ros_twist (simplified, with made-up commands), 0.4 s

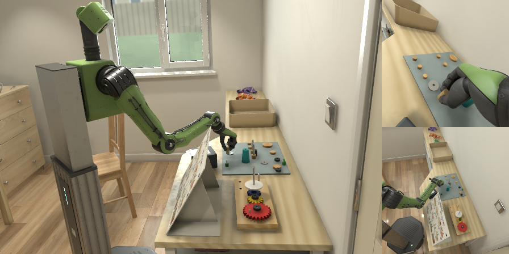R 625 -191 62, 2 8 -100, 97 -22 0, 10, tips 15 36 124, 23 60 125, 6 61 125, -10 41 57. Base. Camera -492 -1329 737, 58 75 -32, 77 -63 -6

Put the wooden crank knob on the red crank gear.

twist: {linear: {x: -0.067, y: -0.044, z: 0.132}, angular: {x: -0.11, y: -0.42, z: 0.00}}
gripper: {position: 0.000}
thumb: {thumb_x: 0.000, thumb_y: 0.000, thumb_z: 0.000}
index: {index_x: 0.000, index_y: 0.000, index_z: 0.000}
middle: {middle_x: -0.002, middle_y: -0.003, middle_z: 0.000}
ring: {ring_x: 0.000, ring_y: 0.000, ring_z: 0.000}
cmd_vel: {linear: {x: 0.000, y: 0.000}, angular: {z: 0.000}}
